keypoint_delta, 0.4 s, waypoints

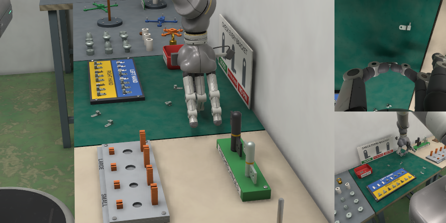R 67 636 1348, 2 100 -6, 14 -6 -99, 1, tips 0 -14 158, 30 112 167, 0 10 160, -30 113 167. Camera 1446, -1 43 90, 100 2 0

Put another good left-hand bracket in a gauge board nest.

R422489581498499496513499512t500502499i500498501m500498499r500503497
